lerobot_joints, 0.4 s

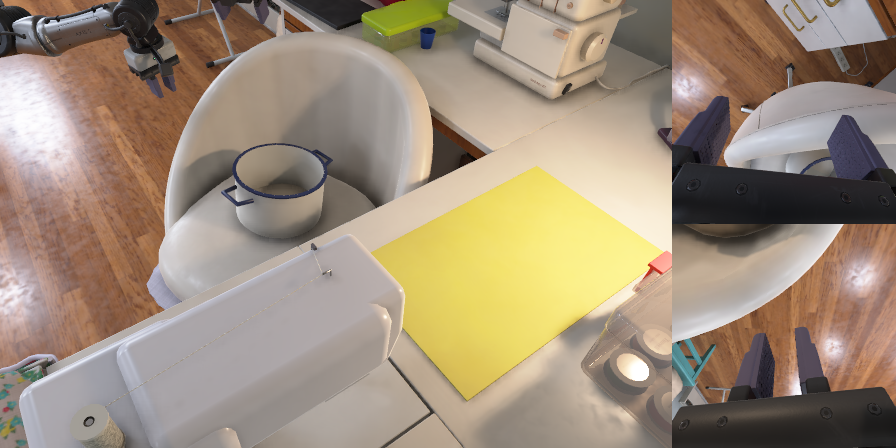R joints 37 -10 -44 73 24 -104 39, 501 94 780, -2 7 -100, 16 -98 -8, 23. L joints 57 54 -67 108 65 -109 -5, 459 338 875, -13 30 -95, 82 57 7, 94. Torso joints 390. Base. Camera 1574 -169 1397, -57 40 -72, 57 82 0
{"right_j1.pos": 37.4, "right_j2.pos": -10.0, "right_j3.pos": -44.4, "right_j4.pos": 72.8, "right_j5.pos": 23.6, "right_j6.pos": -103.5, "right_j7.pos": 39.0, "right_grip.pos": 25, "left_j1.pos": 56.5, "left_j2.pos": 53.7, "left_j3.pos": -67.2, "left_j4.pos": 108.3, "left_j5.pos": 64.8, "left_j6.pos": -109.2, "left_j7.pos": -5.0, "left_grip.pos": 100, "t1.pos": 389.9, "forward.pos": 0.0, "left.pos": 0.0, "turn_left.pos": 0.0}

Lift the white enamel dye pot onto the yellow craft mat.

{"right_j1.pos": 37.7, "right_j2.pos": -10.1, "right_j3.pos": -44.3, "right_j4.pos": 72.2, "right_j5.pos": 23.6, "right_j6.pos": -103.2, "right_j7.pos": 38.8, "right_grip.pos": 25, "left_j1.pos": 56.7, "left_j2.pos": 53.6, "left_j3.pos": -67.1, "left_j4.pos": 108.0, "left_j5.pos": 64.8, "left_j6.pos": -109.3, "left_j7.pos": -5.2, "left_grip.pos": 100, "t1.pos": 389.9, "forward.pos": 33.6, "left.pos": -1.0, "turn_left.pos": 0.0}
